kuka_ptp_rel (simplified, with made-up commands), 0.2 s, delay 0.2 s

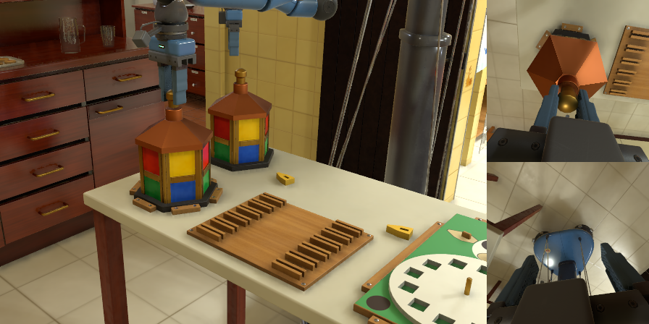R joints -17 7 107 0 -114 17, 449 -105 205, 0 0 -100, 0 -100 0, 94. L joints 29 43 52 0 -96 -166, 599 507 219, 0 0 -100, -68 73 0, 29. Torso joints 830. Base. Camera 519 1627 526, -6 -92 -38, -100 6 1

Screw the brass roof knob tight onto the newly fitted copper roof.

L: GRIP(40.6)
